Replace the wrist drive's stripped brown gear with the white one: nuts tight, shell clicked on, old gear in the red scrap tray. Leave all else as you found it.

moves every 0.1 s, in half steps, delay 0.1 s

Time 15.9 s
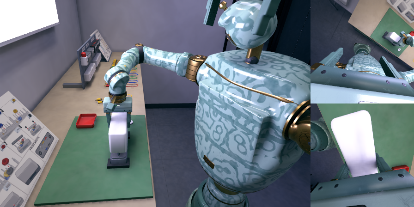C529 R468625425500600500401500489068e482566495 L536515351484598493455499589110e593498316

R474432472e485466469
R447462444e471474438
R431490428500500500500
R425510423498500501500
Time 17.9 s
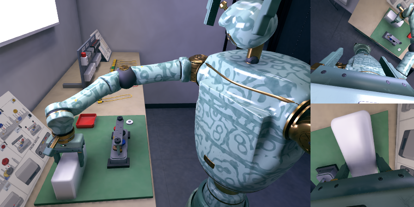C529 R428645386500600500401500488068e473576441 L536515351484598493455499589110e593498316

hold
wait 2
R501500502500500500528
hold
hold
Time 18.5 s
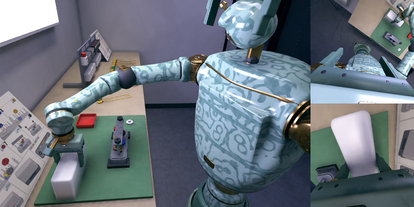C529 R428645385500600500401500488076e473576441 L536515350484598493455499589110e593498316

hold
R502496499
R502484499
R502470499
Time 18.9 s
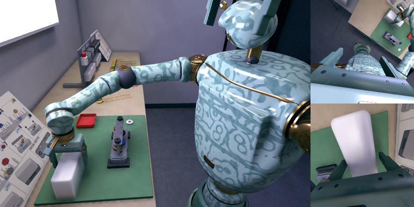C529 R428645385500600500401500488096e473576441 L536515350484598493455499589110e593498316

R502452501
R507444511499502498500
R522450535499508498500
R538462562500514500500
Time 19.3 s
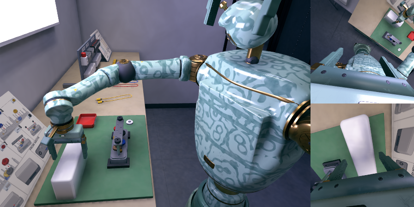C529 R429635387500600500401500490096e472571443 L536515350484598493455499589110e593498316

R549476580500518500500
R552486585500520500500
R552490585500522500500
R555490587501522498460
